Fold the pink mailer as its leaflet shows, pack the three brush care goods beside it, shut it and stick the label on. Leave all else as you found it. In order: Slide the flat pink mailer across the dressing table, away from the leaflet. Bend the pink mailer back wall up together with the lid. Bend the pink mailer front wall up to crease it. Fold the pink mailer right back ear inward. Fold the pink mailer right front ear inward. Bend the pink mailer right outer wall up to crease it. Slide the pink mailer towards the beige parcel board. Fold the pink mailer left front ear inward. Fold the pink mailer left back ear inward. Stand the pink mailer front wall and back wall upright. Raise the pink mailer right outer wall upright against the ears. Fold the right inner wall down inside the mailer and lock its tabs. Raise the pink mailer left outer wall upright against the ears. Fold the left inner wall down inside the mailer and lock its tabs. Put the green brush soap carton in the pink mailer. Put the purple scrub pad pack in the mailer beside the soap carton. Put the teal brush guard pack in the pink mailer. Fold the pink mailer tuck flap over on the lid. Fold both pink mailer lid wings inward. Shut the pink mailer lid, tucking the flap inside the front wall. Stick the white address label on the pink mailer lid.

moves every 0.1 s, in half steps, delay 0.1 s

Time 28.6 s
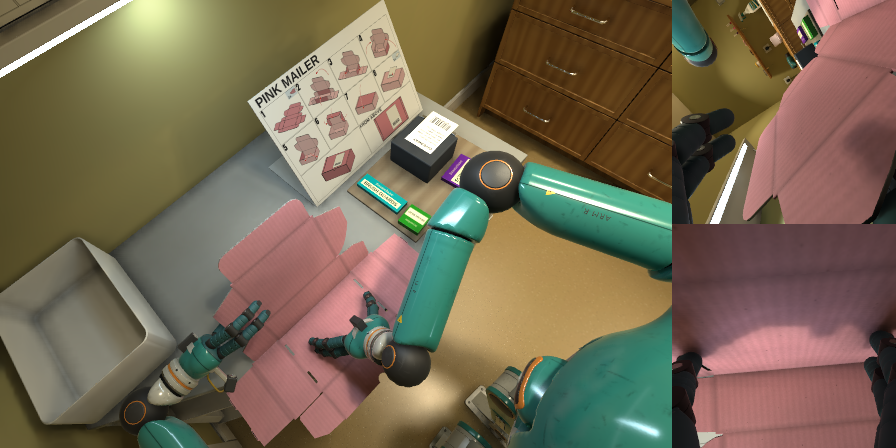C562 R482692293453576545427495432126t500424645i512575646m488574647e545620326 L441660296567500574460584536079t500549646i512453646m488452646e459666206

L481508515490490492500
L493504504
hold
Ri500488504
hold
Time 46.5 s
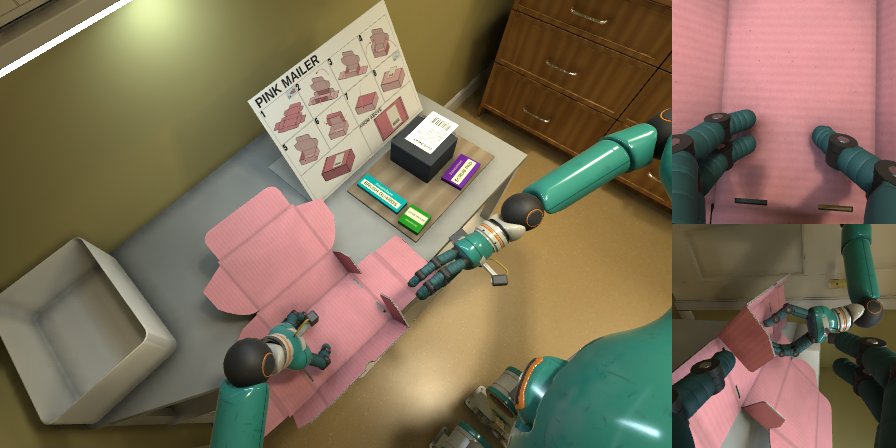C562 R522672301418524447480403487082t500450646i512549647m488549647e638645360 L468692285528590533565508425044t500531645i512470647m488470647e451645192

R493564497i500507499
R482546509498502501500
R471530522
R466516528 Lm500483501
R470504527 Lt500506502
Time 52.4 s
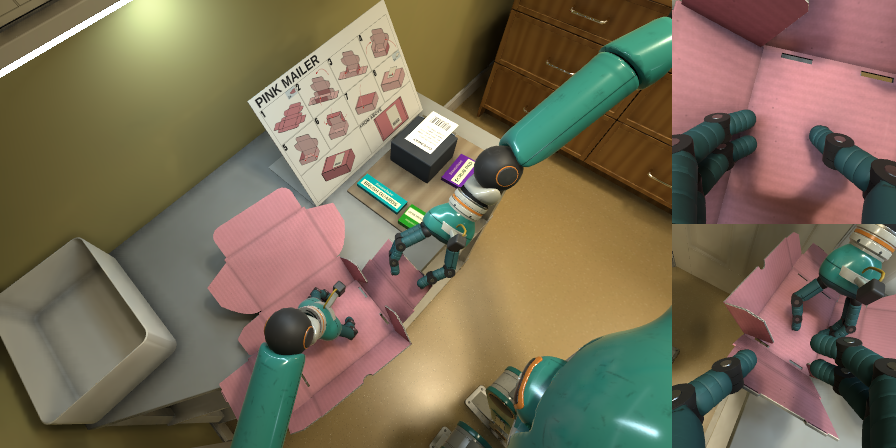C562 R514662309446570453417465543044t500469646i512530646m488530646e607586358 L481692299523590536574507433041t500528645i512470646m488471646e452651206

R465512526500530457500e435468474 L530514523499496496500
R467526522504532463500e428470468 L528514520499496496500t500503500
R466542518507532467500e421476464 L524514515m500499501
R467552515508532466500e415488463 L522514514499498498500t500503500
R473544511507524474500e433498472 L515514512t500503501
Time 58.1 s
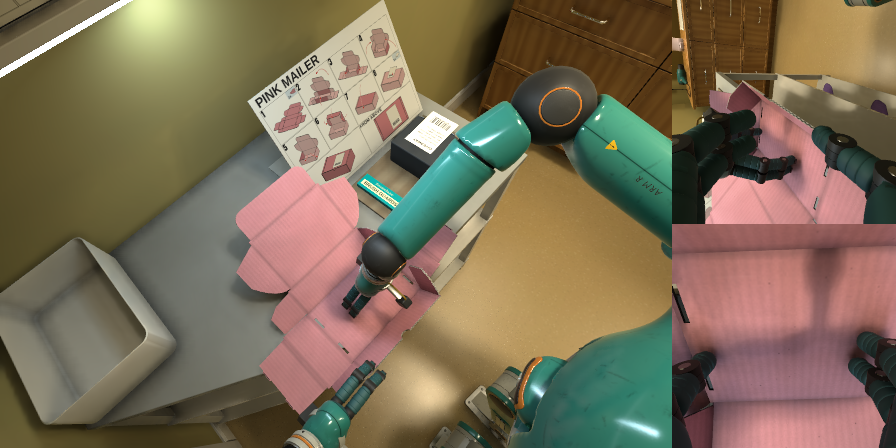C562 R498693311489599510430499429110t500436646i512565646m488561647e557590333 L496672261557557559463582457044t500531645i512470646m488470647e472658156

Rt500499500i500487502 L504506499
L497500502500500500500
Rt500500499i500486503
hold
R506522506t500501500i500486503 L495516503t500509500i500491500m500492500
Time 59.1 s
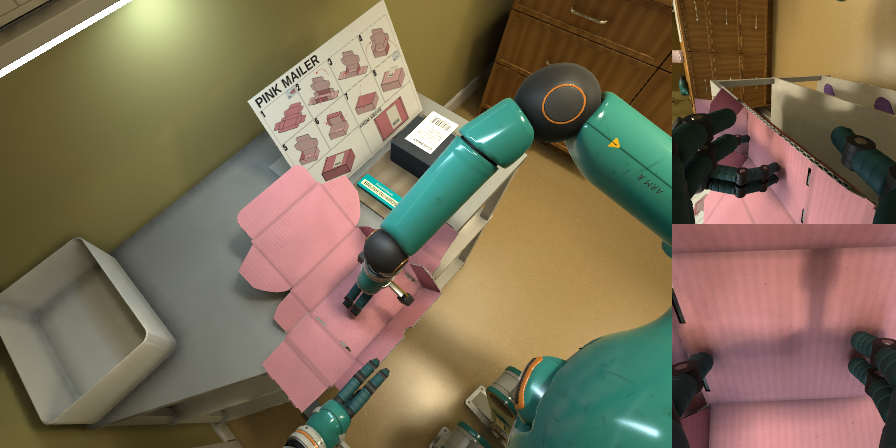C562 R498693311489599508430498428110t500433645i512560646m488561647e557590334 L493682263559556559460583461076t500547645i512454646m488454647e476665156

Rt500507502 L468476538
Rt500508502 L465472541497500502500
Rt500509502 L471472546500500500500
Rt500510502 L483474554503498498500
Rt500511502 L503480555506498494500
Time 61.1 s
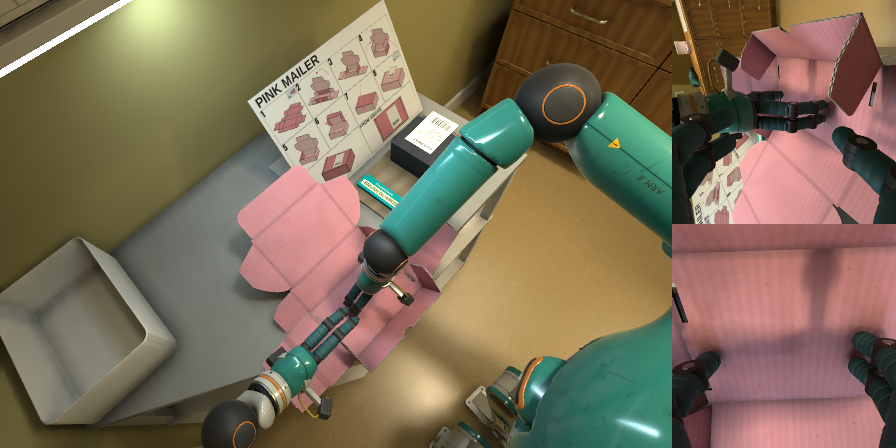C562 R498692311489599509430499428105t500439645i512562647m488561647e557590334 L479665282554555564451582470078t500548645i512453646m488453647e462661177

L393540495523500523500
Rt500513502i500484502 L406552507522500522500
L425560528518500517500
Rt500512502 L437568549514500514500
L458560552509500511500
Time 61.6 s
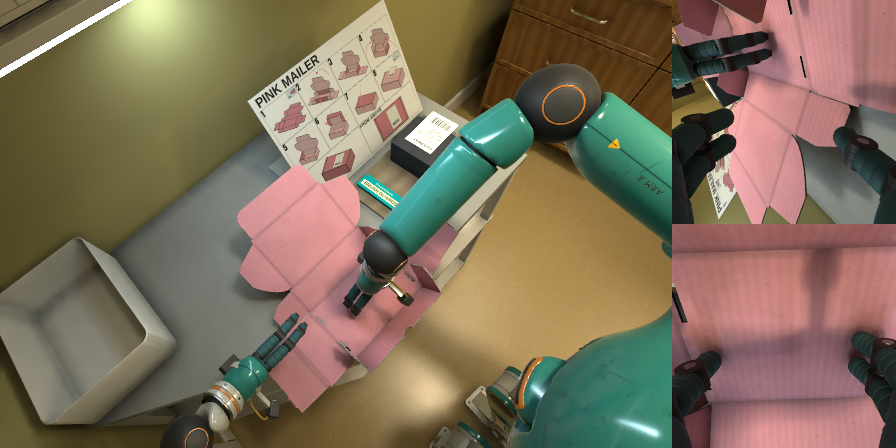C562 R498692311489599509430499428104t500440646i512561646m488561647e557590334 L454677285544550575437576485079t500549645i512453646m488453647e464668179

R504526502t500511502 L483542540506500508500
L512524533503498505500
L536512539
Rt500511502i500485503 L545500535499498503500
Rt500510502 L540484517495496503500
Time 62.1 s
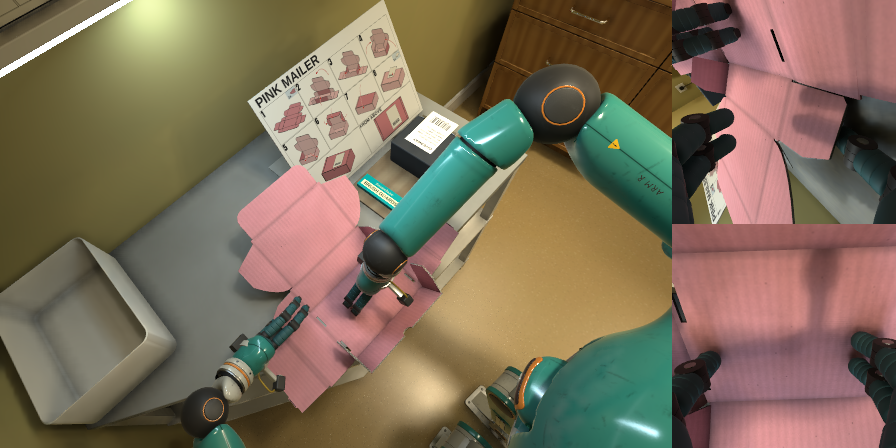C562 R498692311489599509430499428104t500440646i512561646m488561647e557590333 L456684297540550577432573488079t500549645i512453646m488453647e466674188

L534470494494496502500e490480478
Rt500510501 L533462478
L537462483496502493500
Rt500509501 L542466501493504486500t500499500
L544474523493504478500
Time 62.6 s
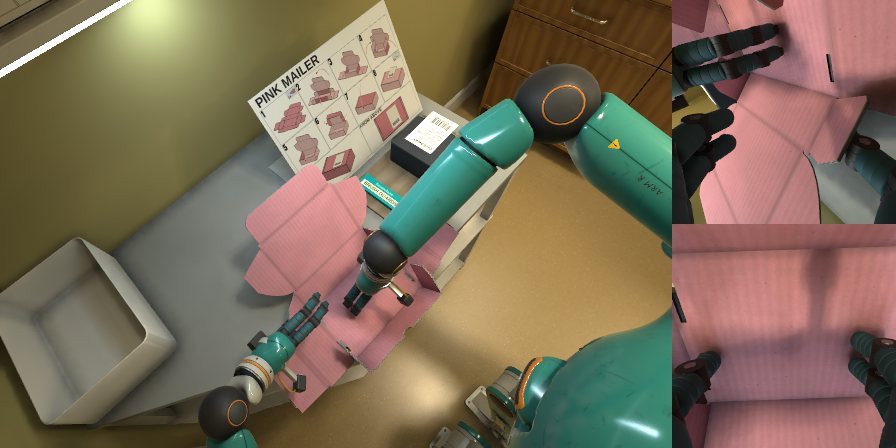C562 R498692311489599509430499428104t500439646i512560647m488561647e557590334 L466676294541552575434574484081t500551645i512453646m488453647e465670184

L541486540494506473500t500497500
L528500553497506473500
Rt500508501 L512514562501506476500t500496500
L499520553502506482500
L493520536502504489500
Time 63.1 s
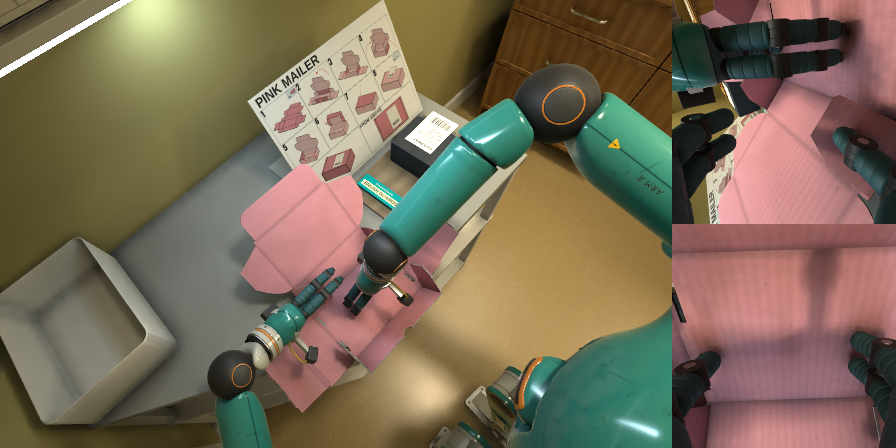C562 R498692311489599509430499428104t500439646i512560647m488561647e557590334 L474675307556543571452587485077t500547645i512453646m488453647e464673200

Ri500486502 L491514518
Rt500507501 L494506506500498500500
L496490486498496508500t500501500
L492468462498496516500
L483460446492494510500t500502500
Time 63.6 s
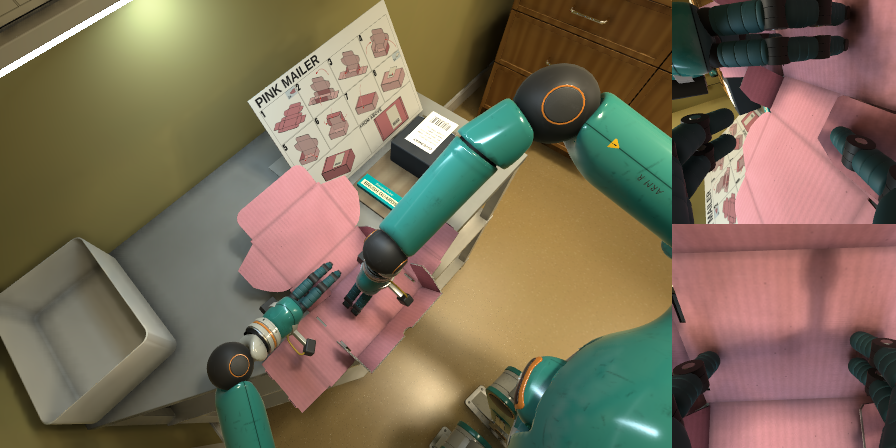C562 R498692311489599509431498428105t500439645i512560647m488561647e557590334 L472674307554544571450586485077t500547645i512453646m488453647e464673200

Ri500487502 L474470443483490492500
Rt500507501 L469490446471486471500
L469504443461484449500
L472520440456482438500
Ri500488503 L475534437455480436500
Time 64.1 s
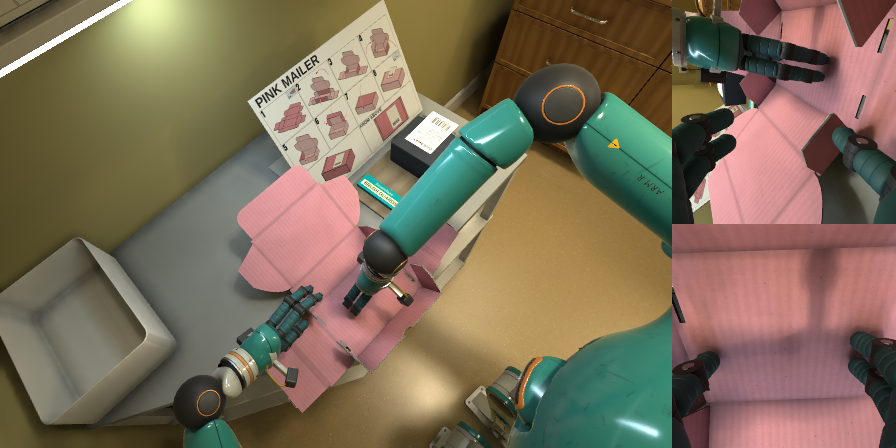C562 R498692311489599508431498428105t500439645i512560647m488561647e557590334 L465671289560547565481587454078t500548645i512453646m488453647e461665187

Rt500506502 L482532452465484451500
L492518477483494475500
L498506497496500493500
hold
Rt500506501i500489502
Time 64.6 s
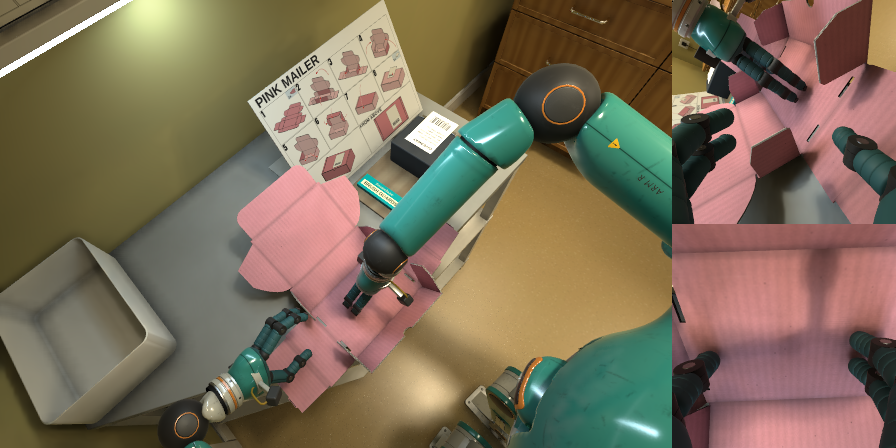C562 R498692311489599509431498428105t500439646i512560647m488561647e557590334 L463675282566543562504580440078t500548645i512453646m488453647e462666184

hold
L497502502498498497500t500504500i500496500m500496500
Rt500505501 L491512504487494480500t500513500i500488500m500487500
Ri500490502 L485524503473490463500t500521500i500480500m500479500
L483528504467486455500t500525499i500478500m500478500e495498518
L483528504467486455500t500526494i500473493m500473493
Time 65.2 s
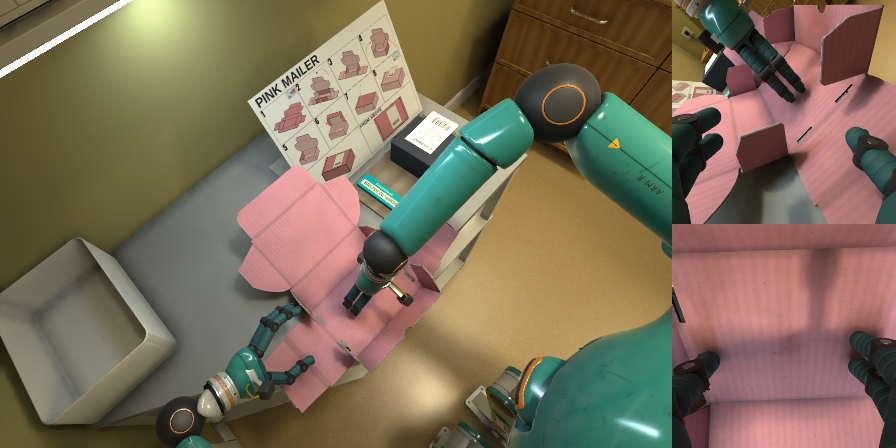C562 R498692311489599508431498428105t500439646i512560647m488561647e557590334 L461678283570538560522569431108t500563646i512438647m488438647e461666186

Ri500490501 L482528502467486455500t500525489i500472487m500473487
Ri500491501 L483528504467486455500t500525482i500470482m500471482
L483528504467486455500t500520484i500479486m500479486
L483528504467486455500
Rt500504501i500491502 L484528506467486455500t500505495i500496497
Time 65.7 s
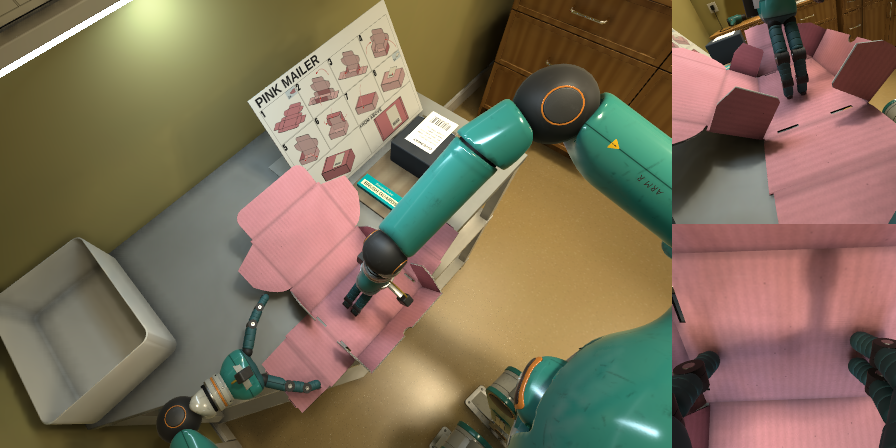C562 R498692311489599509430499428105t500439646i512560646m488561647e557590333 L457685283576523561556524421126t500601627i512400630m488400630e461668192

L485526503469486458500
L491516501482492473500
L497506502493498490500
Ri500492502
Rt500504500
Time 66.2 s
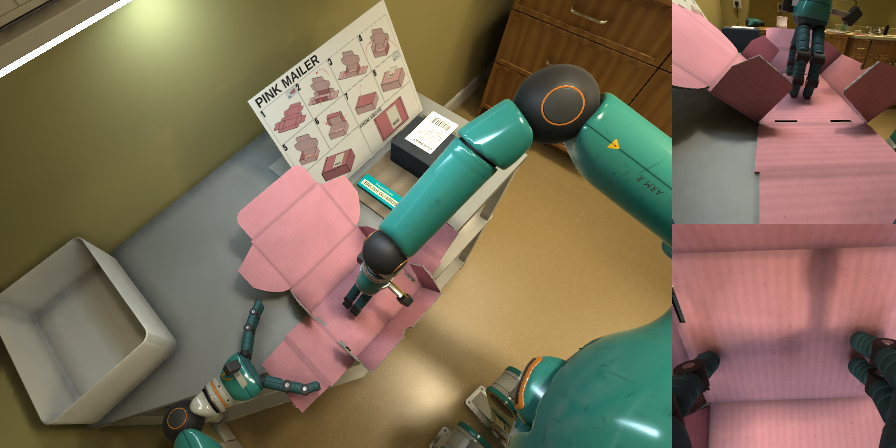C562 R498692311489599509430499428105t500439646i512560646m488561647e557590333 L455688284576516563563500423126t500602626i512398629m488399629e462669195

Ri500492503 L499504503
L509510513500504500500
Ri500492503 L521516524500510500500
Rt500503501 L531516532500514500500
Ri500492502 L534512537500514500500
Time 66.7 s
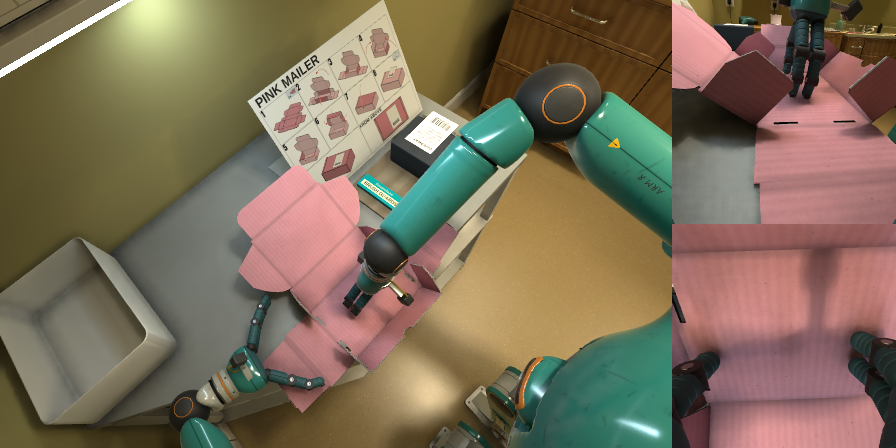C562 R498692311489599508431498428105t500439645i512560647m488561647e557590334 L458690287579516559560500420126t500602626i512398629m488399629e462670198

L539508537500512500500e500502529
L537502530500508500500e501502516
Ri500493502 L533500514501504502500
Rt500503502 L530500494
L530502477501500502500
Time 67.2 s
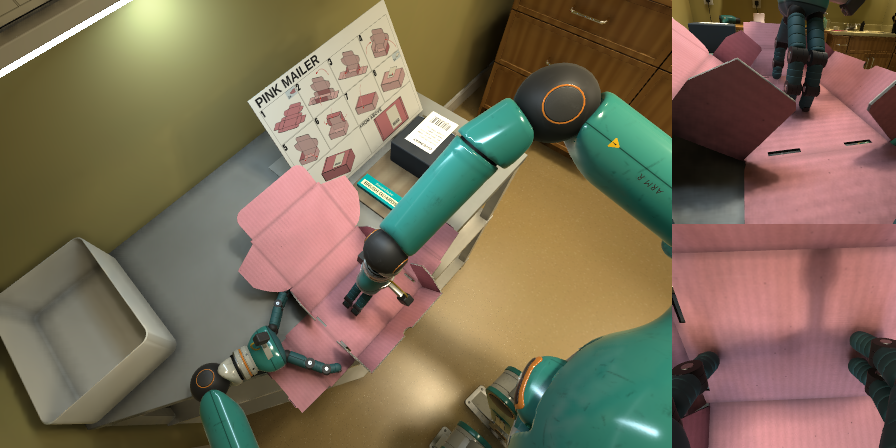C562 R498692311489599508431498428105t500439645i512560647m488561647e557590334 L469691293584516552553501415126t500602626i512398629m488399629e463672204

Rt500502502 L535502467504498502500
Ri500494502 L532502469
Rt500502501 L524502479503496501500
Ri500495501 L518502495503490501500
Rt500502500 L516502506503484501500
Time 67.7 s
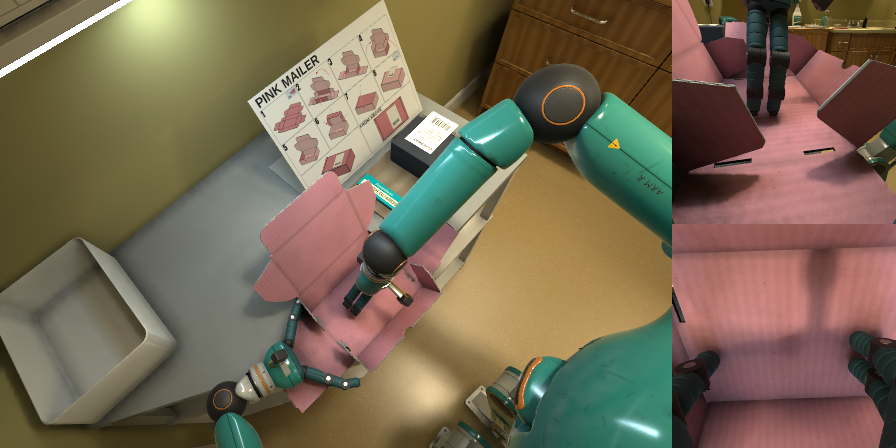C562 R498692311489599509431499428105t500438646i512560647m488561647e557590333 L477691286582516555556504417126t500602626i512397628m488399629e466675191

L516502513503480501500
Rt500501500 L516500513500480500500
Ri500496501 L512498511499484498500
Ri500496502 L504494507499488498500
L496486505496494498500i500501501
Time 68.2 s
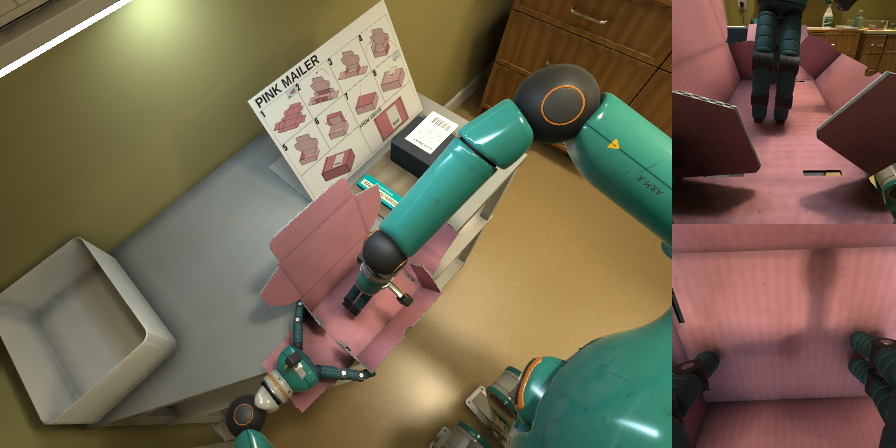C562 R498692311489599509430499428105t500438646i512560646m488561647e557590333 L480691289570516570570504429126t500602626i512397628m488399629e471677182

L489478502494500494500
Ri500497502 L489484502i500501501
hold
hold
Ri500497501
Rt500500501 Lt500491509i500500501m500506506
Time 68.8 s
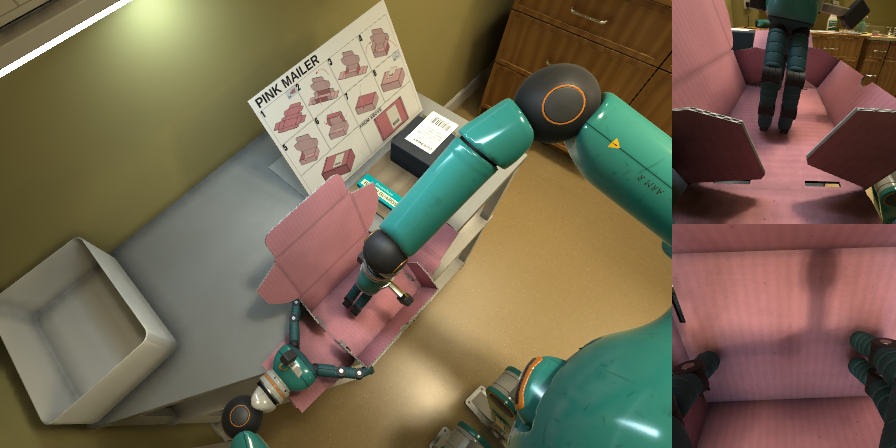C562 R498692311489599508431498428105t500439646i512560647m488561647e557590334 L479687289570516569570500429126t500602626i512397628m488399629e470676182

Lt500488512m500512510
Lt500480515i500506505m500517512
Rt500499500i500498501 L499500503t500486510i500513511m500518511
Lt500481511m500518510
Ri500499501 Lt500477511i500509506m500518509
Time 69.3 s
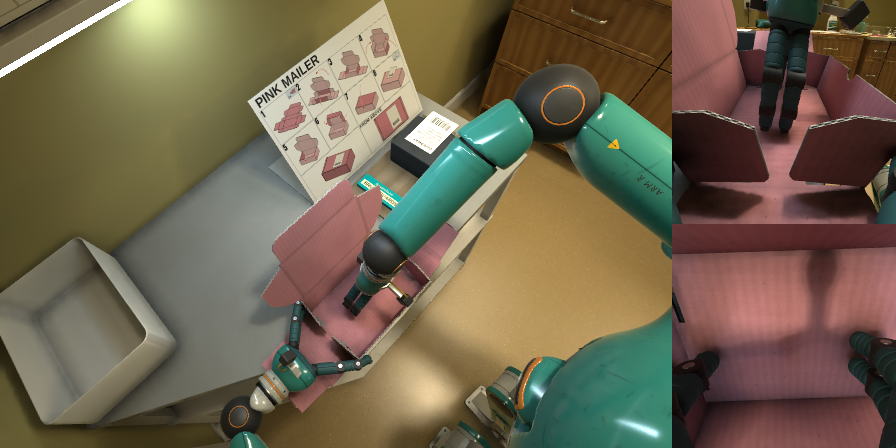C562 R498692311489599509431499428105t500438646i512559647m488561647e557590333 L478687289570516569570500429126t500585640i512404635m488413640e469675182

Lt500479510m500519509
Li501505503m500519508
Ri500500501 Lm500519507
Lm500519507
Ri500501501
hold
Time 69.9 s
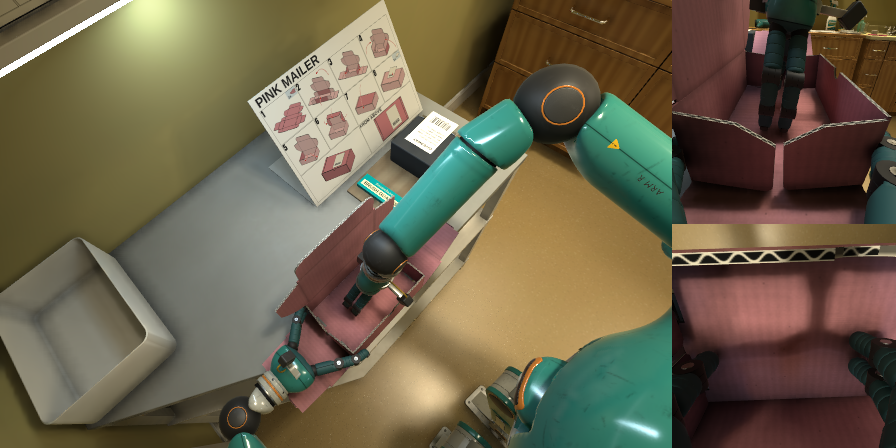C562 R498692311489599509431499428105t500438646i512560647m488561647e557590334 L478687288571516569570501428126t500576645i512411640m488419643e469675182

hold
Ri500501501 Li500509504m500503502
Rt500499500i500502501 Lm500504503
Li500509504m500507504
Li500512506m500508505
Li500515507m500511506
Rt500499499i500502500
Ri500503500
hold
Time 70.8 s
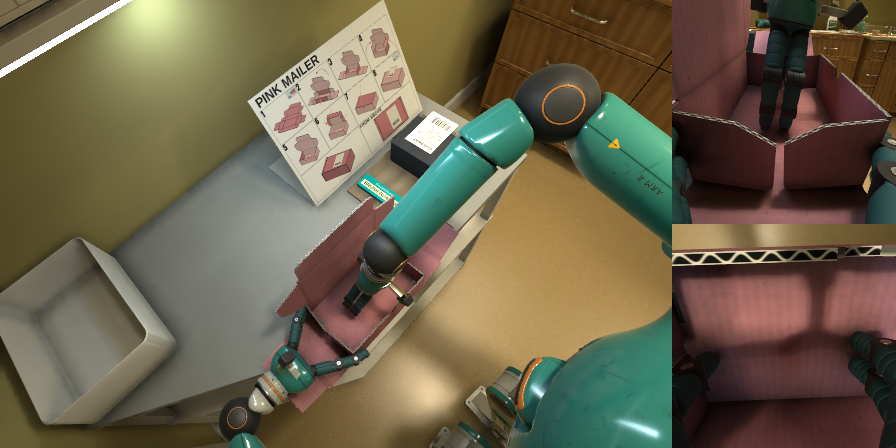C562 R498692311489599508431498428105t500438645i512560647m488561647e557590334 L478687288570516569570500429126t500576645i512418643m488417643e469675181

hold
Li500500501m500501500
Rt500498501 Lm500498498
Lm500496496
Ri500503500 Li500507504m500498498
Li500510505m500503501
Lm500505503
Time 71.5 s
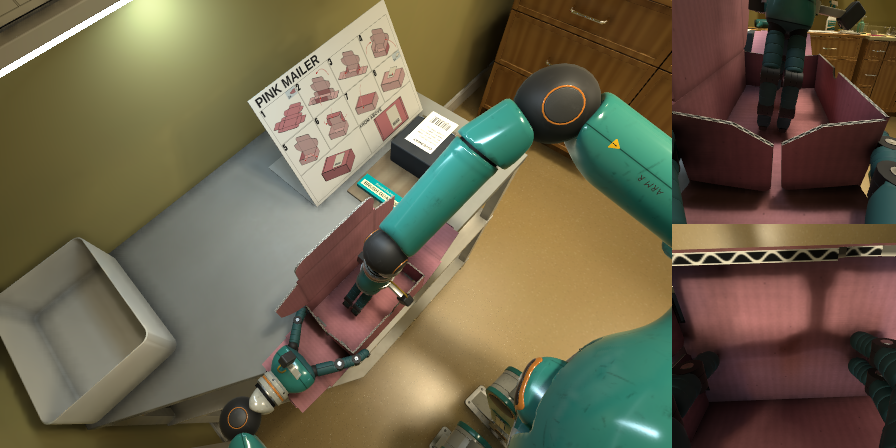C562 R498692311489599509431499428105t500438645i512560647m488561647e557590334 L478687288571516569570500428126t500574646i512413641m488414640e469675181

hold
Ri500504500
Ri500504501 Lm500505503
Lm500507505
hold
Ri500505500 Li500507504m500509505
R505522504 Lm500513506
R505502504
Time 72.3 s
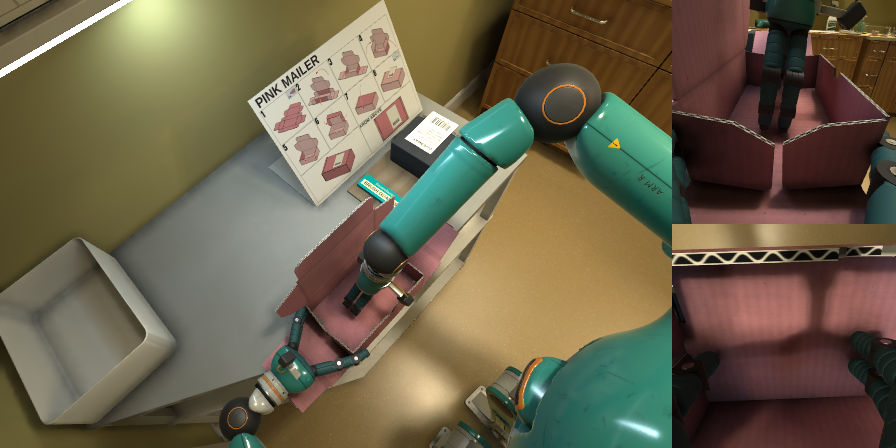C562 R498692311489599508431498428105t500439646i512560647m488561647e557590334 L478687288570516569570500429126t500575646i512415642m488416642e469675181

R504478502t500497500
R500452500t500499500
R499440498t500501500i500498500e517464496
R503440498i500497500e518462495
R511440495i500497500
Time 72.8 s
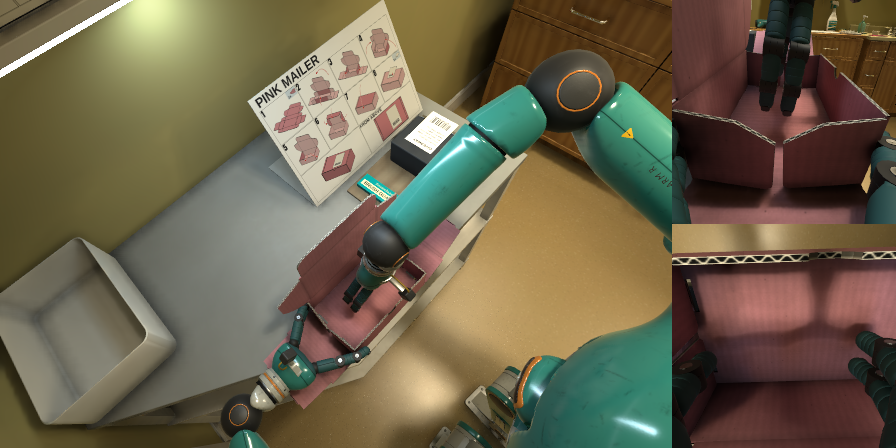C562 R499684311490599509430500428109t500437646i512564647m488561647e560585334 L478687289571516569570500429126t500575646i512416642m488417643e469675182

R529440486
R542444479i500499500
R530466484
R511490495
hold
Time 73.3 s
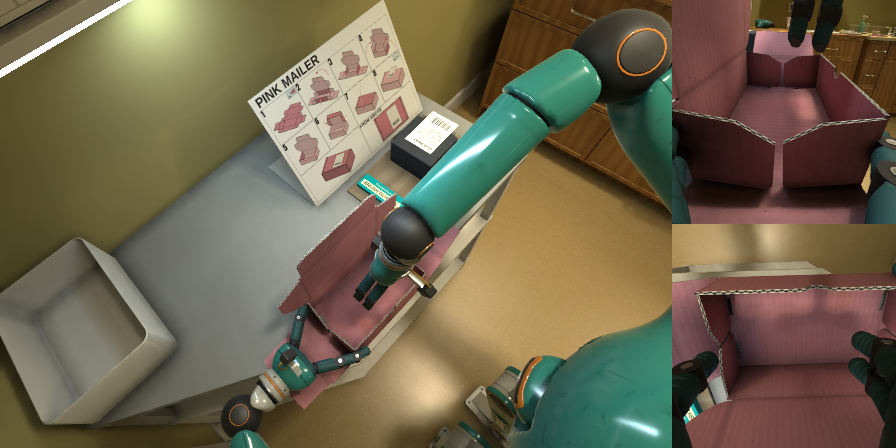C562 R505669308490599510430500428107t500438646i512561647m488561647e568574334 L479687289570516569570500429126t500575646i512416642m488417643e470675182

hold
hold
hold
Li500502500m500499498
Li500500499m500497497
R500500500 Li500499498m500495496
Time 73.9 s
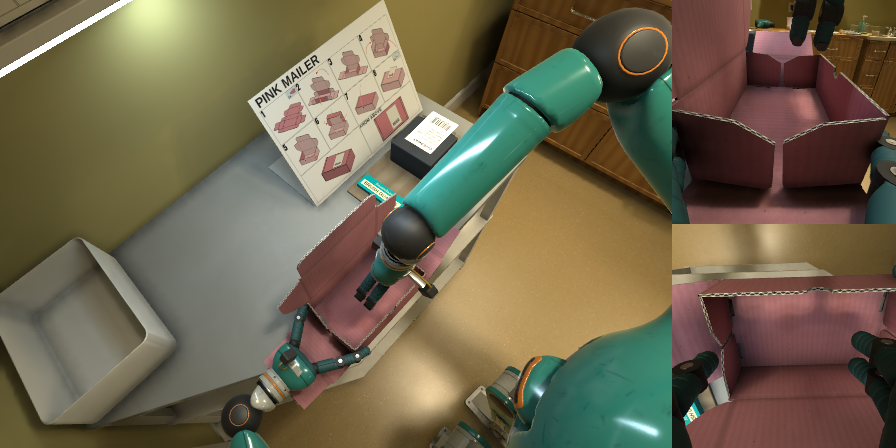C562 R505669308490599510430500428106t500438646i512561647m488561647e568575334 L479687289571516569570500428126t500574646i512415642m488416642e470675182

Li500502500m500499498
Li500507504m500503502
Li500511506m500508505
hold
hold
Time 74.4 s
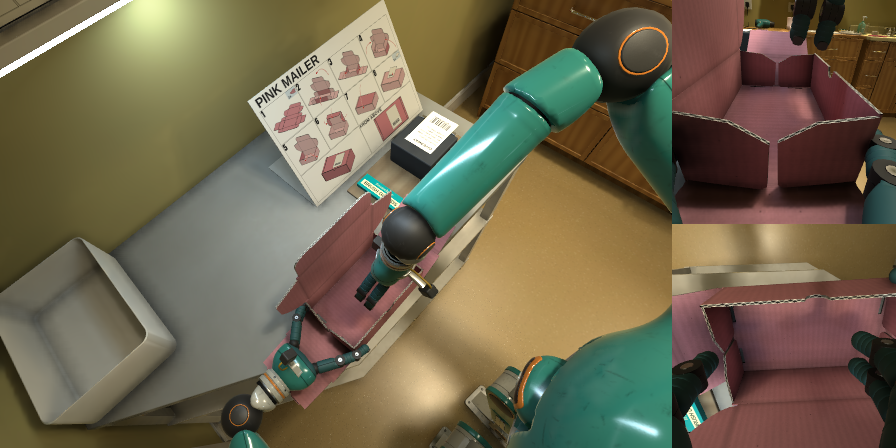C562 R506669308490599510430500428106t500438646i512561647m488561647e568575334 L479687289571516569570500429126t500571647i512414640m488413640e470675182

hold
Lt500501499i500499500m500499500
Lt500502499i500499500m500499500
Lt500502499
Lt500500501i500502501
Lt500496502
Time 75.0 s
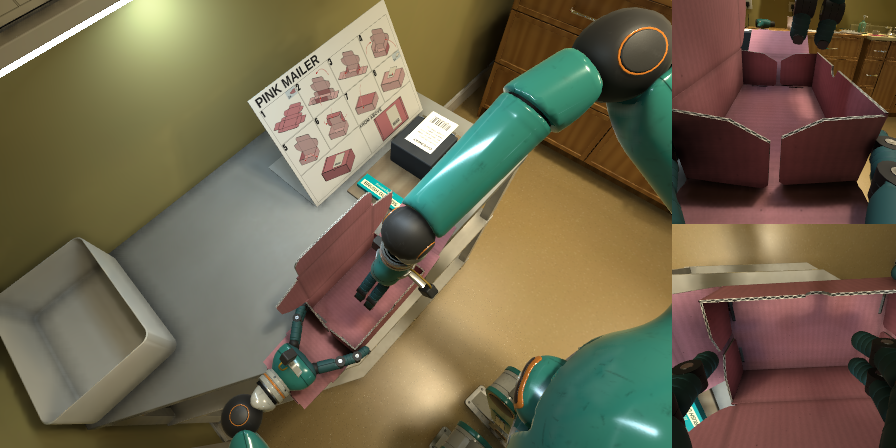C562 R505669308490599510430500428106t500438646i512561647m488561647e568575334 L478687289570516569570500429126t500575646i512412639m488412640e470675182

Lt500491504m500502501
hold
hold
hold
R542492506478498514500e566482538 Lt500502498
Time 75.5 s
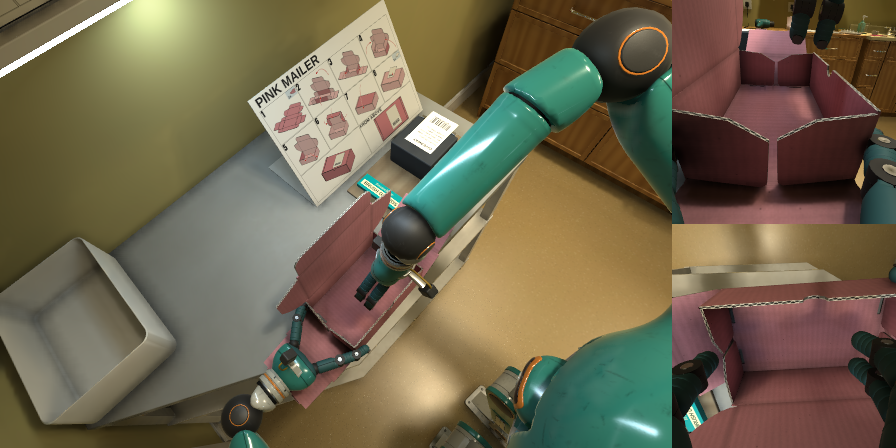C562 R506669308490599510430500428106t500438646i512561647m488561647e568575334 L479687289571516569570500428126t500571648i512412639m488411639e470675182

R585482508457496529500 Lt500503497
R603480510447496536500 Lt500504496
R593488513445496537500
R579494514445496537500 Lt500500501
R559498520451498535500e659596548 Lt500494504
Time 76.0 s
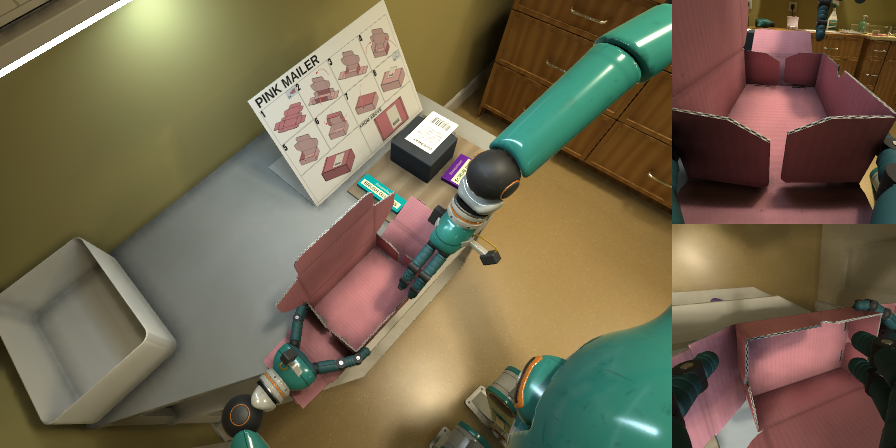C562 R526666309464588469440453436106t500438646i512561647m488561647e603580355 L479687289570516569570500429126t500576644i512412640m488413640e470676182

R544504526458502535500
R532508527463502532500
R524508522473502525500 Lt500497502
R513508516485502517500 Lt500497502
R508508509489502512500 Lt500495502
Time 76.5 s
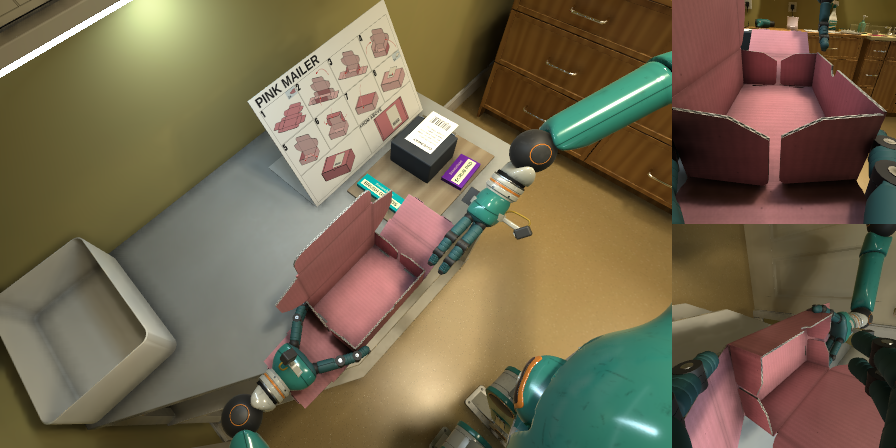C562 R536666315442560445457420458106t500438646i512561647m488561647e637603361 L479687289571516569570500429126t500574646i512412639m488413640e470676182

R507508507491502511500 Lt500493502
R508510509491504511500 Lt500492502
R508508509489504512500
R508508509489502512500
R508508509491502511500
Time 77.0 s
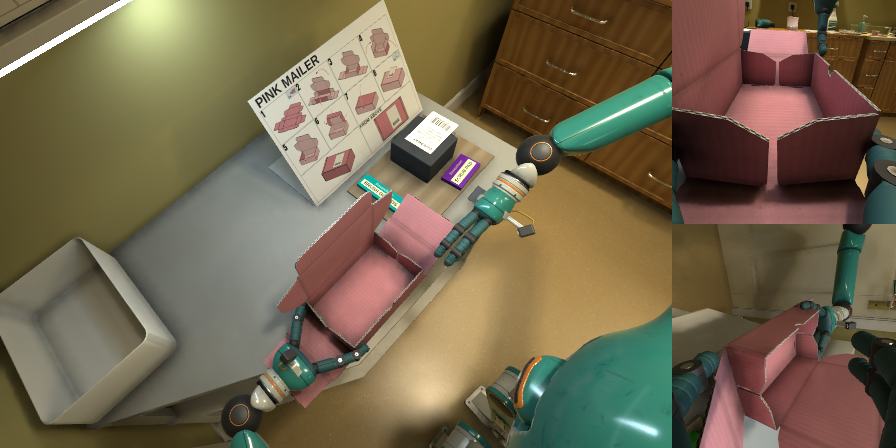C562 R537668317435548441465412467106t500438646i512561647m488561647e644609360 L479687289571516569570500429126t500570648i512412639m488412640e470676182

R507508507491502511500
R507508507491502511500
R506510506489502512500
R508510504487502513500e533574488
R506512506487504513500e530576484
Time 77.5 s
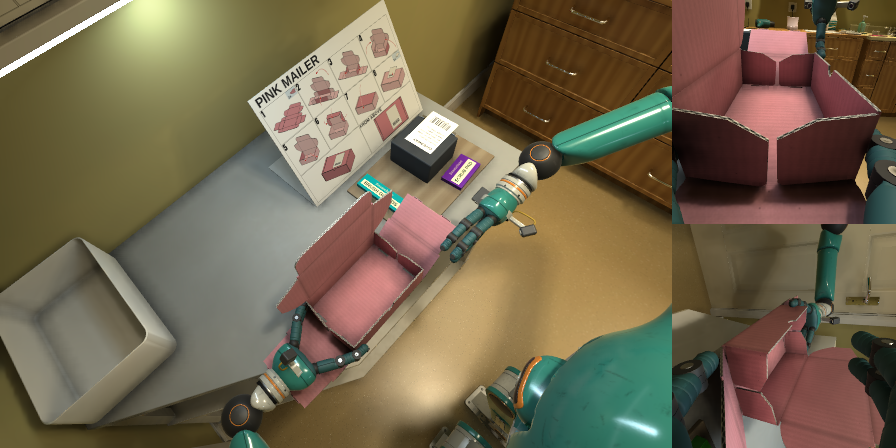C562 R539670319429533438476405478106t500438646i512561647m488561647e651624358 L479687289571516569570500429126t500569648i512412639m488412639e470676182

R505512504487504513500e527574482
R503510505487504513500e525568481
R503510505487504516500e520564479
R505510504487504516500e518564476
R505510504487504513500e517562474
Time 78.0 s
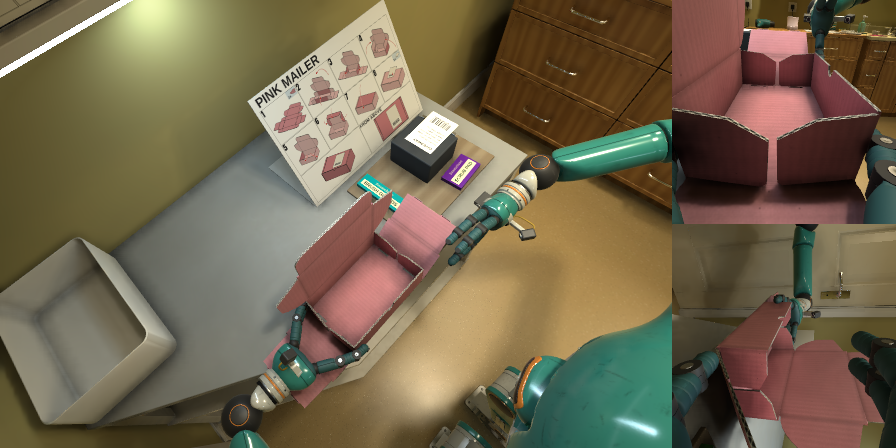C562 R541672321423515438489401490106t500438646i512561647m488561647e658642353 L479687289571516569570500429126t500569648i512412639m488412639e470676182

R494514513489502512500e501564480
R468522531492496510500e467574491
R445524547496492505500e438578501
R434514556497494502500e426572501
R436504555e428560497
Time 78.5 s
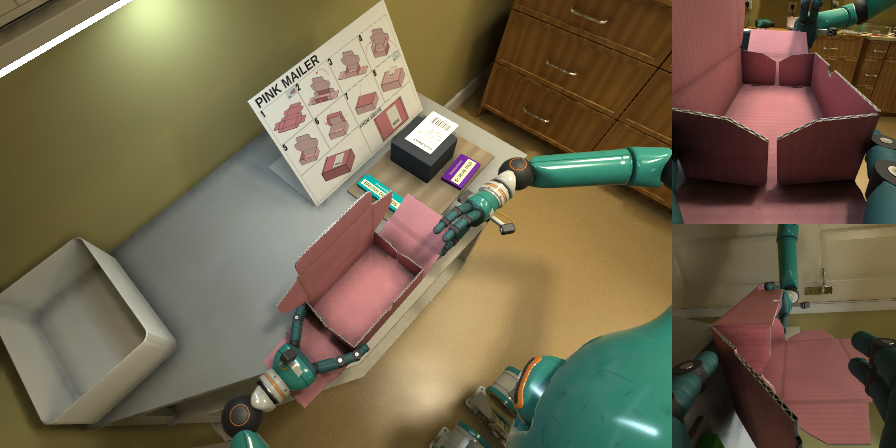C562 R531677330424505435496400497106t500438646i512561647m488561647e647662350 L479687289571516569570500429126t500569647i512412639m488412639e470676182

R443496548495502496500e437542499
R451492535491502487500e447524504
R459484518483502471500e459492518
R463478506476500461500e465472526
R467484505470500462500e463482517
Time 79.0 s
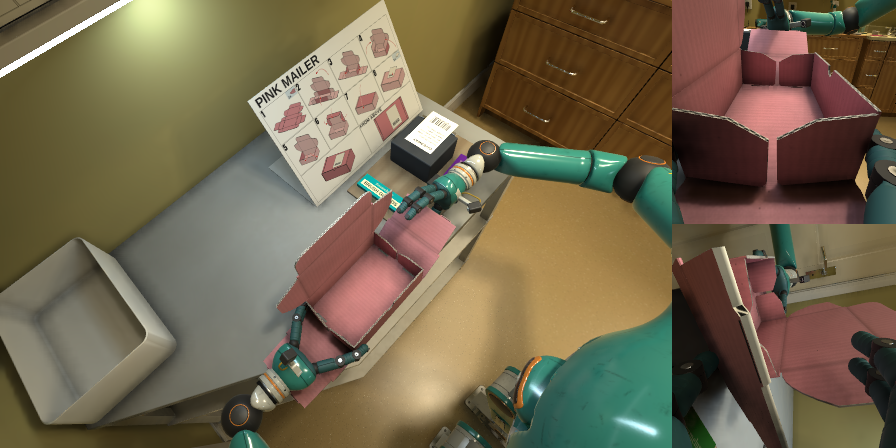C562 R518674338426511434477403509107t500438646i512561647m488561647e633665353 L479687289571516569570500429126t500569648i512412639m488412639e470676182

R473492503471502471500e470498508
R481492496478504488500t500501500e484508498 Le496494498
R486492490483506504500e496522486
R491488487490508514500e499540474
R497492488501506523500e504550466
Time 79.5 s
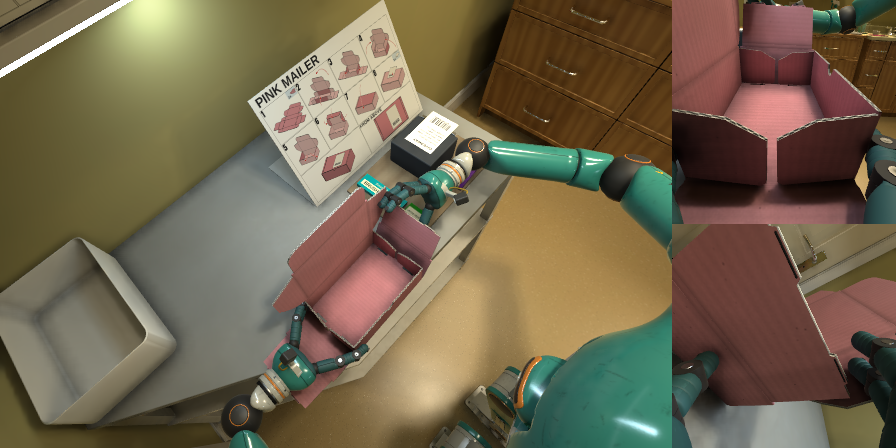C562 R513671337424504435471409528106t500438646i512561647m488560647e629669351 L478687289570516569570500429126t500569648i512411639m488411639e469675182

R506494487515504533500 L500500500500500500500
R515496483525502541500t500501500
R522498478530502545500
R523500480526502538500
R511498488514502522500
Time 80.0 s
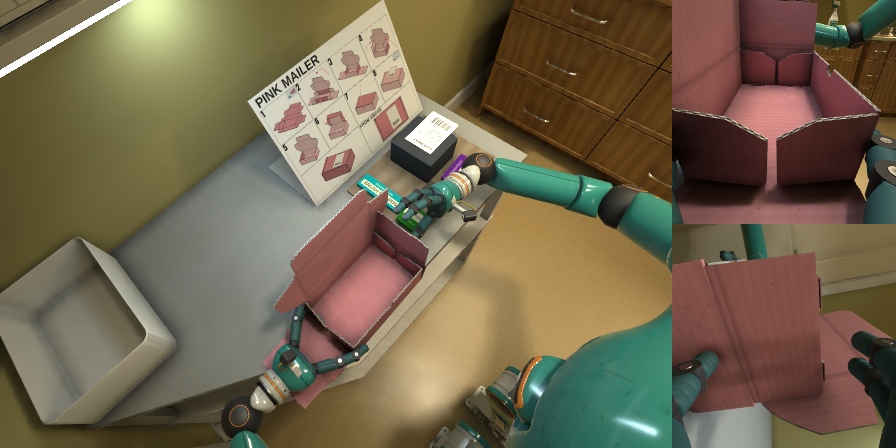C562 R517670332423491436505400509106t500438645i512561647m488561647e632680341 L478687289570516569570500429126t500569648i512411639m488411639e469675181

R502500496504500507500
R499500498
hold
Rt500502500 L501500502
Rt500504500i500498500m500497500
R496506498498498501500t500511500i500490500m500489500
